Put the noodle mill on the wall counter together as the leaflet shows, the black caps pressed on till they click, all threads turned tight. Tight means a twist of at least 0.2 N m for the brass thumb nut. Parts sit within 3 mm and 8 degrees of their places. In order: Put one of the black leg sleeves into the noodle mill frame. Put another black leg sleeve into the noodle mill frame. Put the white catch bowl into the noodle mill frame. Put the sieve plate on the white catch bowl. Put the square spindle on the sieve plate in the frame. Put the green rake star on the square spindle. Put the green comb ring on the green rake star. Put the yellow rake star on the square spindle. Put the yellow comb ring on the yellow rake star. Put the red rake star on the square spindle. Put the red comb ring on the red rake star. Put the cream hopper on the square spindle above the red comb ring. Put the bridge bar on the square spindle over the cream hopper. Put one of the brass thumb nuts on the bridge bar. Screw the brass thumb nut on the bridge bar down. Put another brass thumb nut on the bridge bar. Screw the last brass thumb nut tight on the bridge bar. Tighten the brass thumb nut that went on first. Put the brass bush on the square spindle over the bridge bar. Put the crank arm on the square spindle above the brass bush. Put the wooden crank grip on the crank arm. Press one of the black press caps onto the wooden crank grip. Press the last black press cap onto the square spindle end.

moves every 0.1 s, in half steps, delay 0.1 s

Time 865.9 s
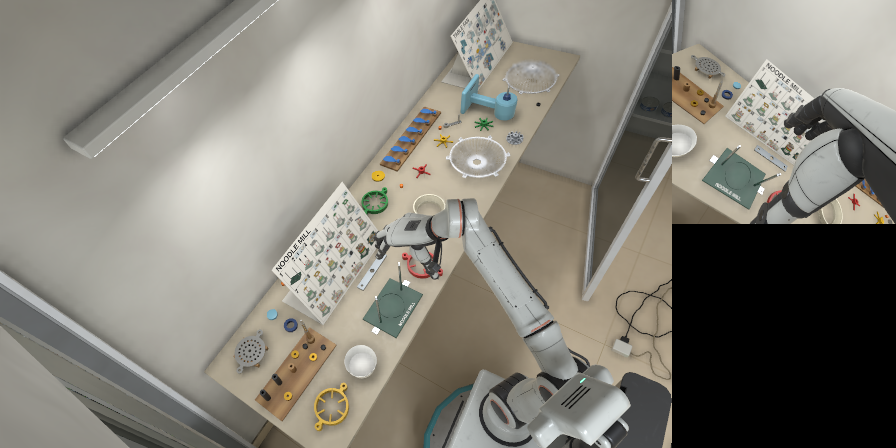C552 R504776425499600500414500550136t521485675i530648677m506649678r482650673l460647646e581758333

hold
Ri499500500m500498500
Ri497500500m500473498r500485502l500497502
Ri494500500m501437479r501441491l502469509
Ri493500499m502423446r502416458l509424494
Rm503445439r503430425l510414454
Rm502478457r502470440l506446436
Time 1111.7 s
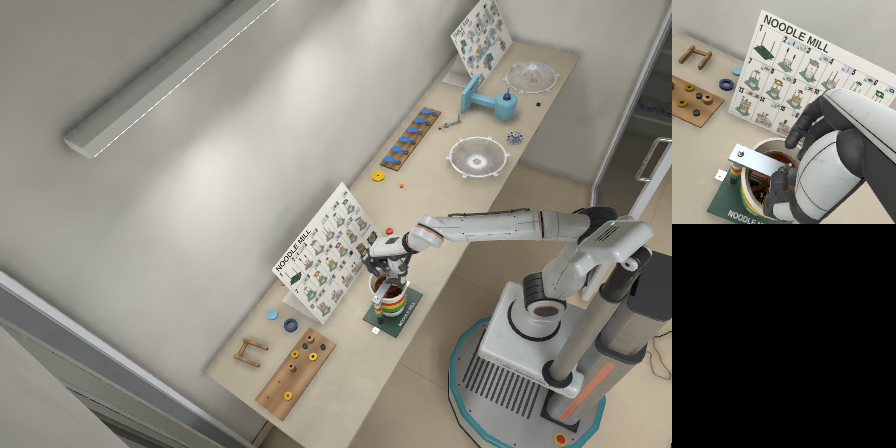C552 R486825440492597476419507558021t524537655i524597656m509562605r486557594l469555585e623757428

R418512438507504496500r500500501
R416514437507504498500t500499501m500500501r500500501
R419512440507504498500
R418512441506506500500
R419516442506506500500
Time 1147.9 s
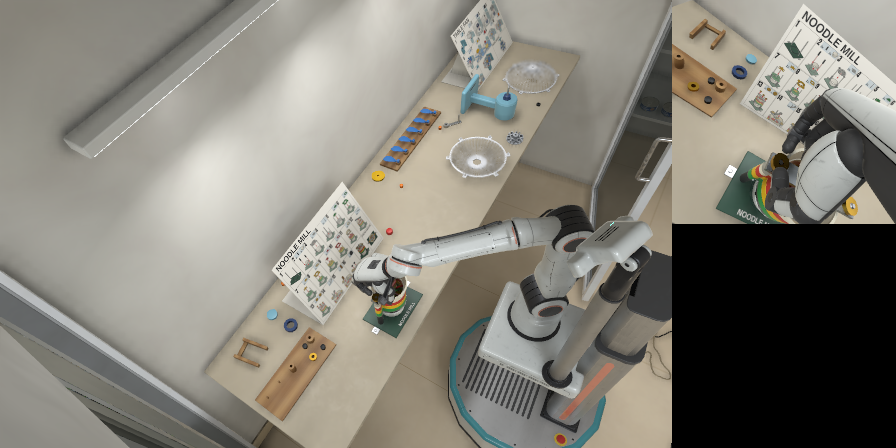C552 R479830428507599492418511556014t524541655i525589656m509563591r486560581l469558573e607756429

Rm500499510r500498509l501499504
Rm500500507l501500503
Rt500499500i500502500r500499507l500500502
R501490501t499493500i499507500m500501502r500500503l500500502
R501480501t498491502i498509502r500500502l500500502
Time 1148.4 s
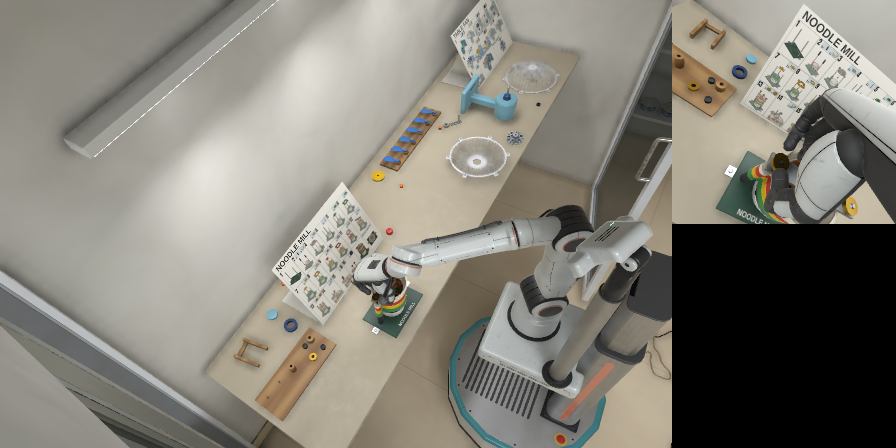C552 R479830428507599492418511556016t524540655i524594656m509561604r486557592l469556580e607756429

R501470501r500500501l501500502
R504468501l501500502
R504480501i500501500m500500501l501500502
R501492501l501500502
hold
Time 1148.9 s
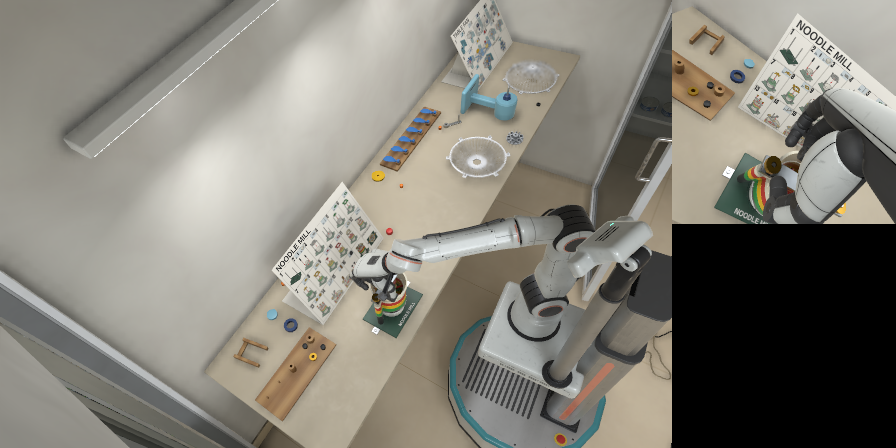C552 R479824428507599492418511556030t522531657i523602658m509562605r486557594l470556583e607756430

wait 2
Rt501497505i499505507
Rt501485515i497520517
Rt501471520i498536518
Rt502463513i500533510
Rt500469503
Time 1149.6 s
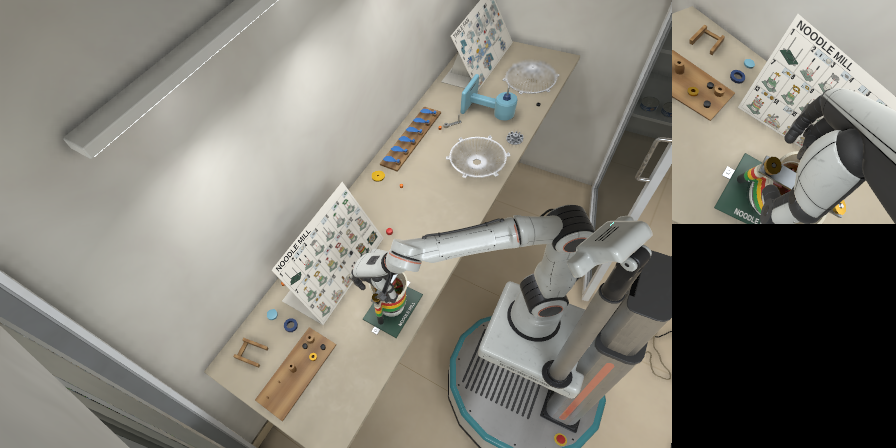C552 R479824428507599492418511556057t524515672i520625676m509562606r486557594l470556584e607756429

Rt497483498i501510498
Rt497493498
hold
hold
hold
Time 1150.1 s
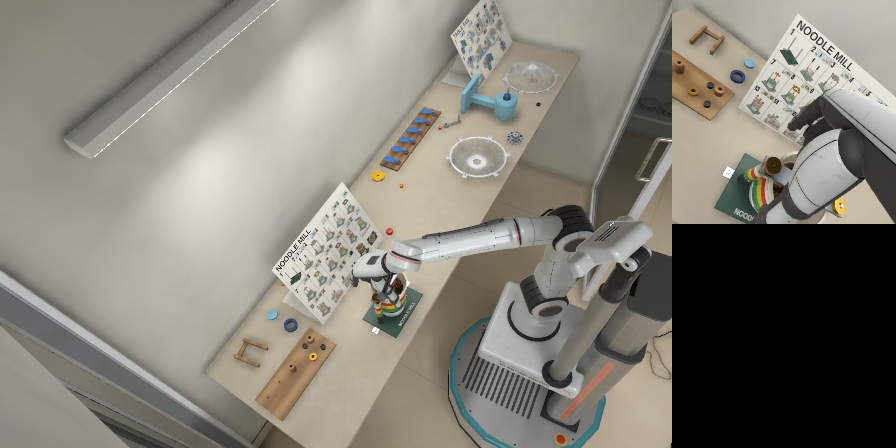C552 R479824428507599492418511556099t522485675i521648676m509562606r486557594l470556584e607756429

hold
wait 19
R507502496501500501500t500511502i500488502
R513504493504498504500t500517502i500483502
R514504491506498506500t500516501i500485501
R515504490504500504500t500511500i500490500
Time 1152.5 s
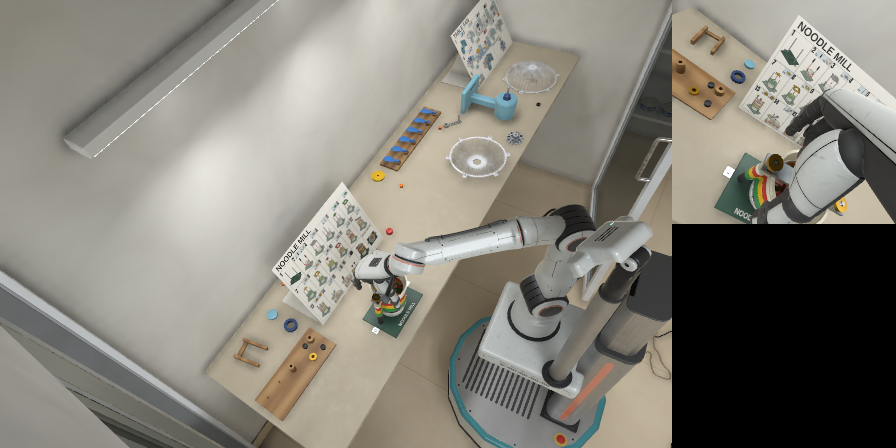C552 R480825427505600494417508555079t522498677i521634678m509562606r486557594l470556584e609756430

R512504490504500504500t500503500i500496500
R512504490504500504500t500502500i500498500
R512504490504500504500t500510500i501491500m500500497r500500497l500500498
R512504490504500504500t499500500i500499500m499500500r500500501l500500501
R508502494503500503500t500508500i500492500m500500498r500500498l500500499
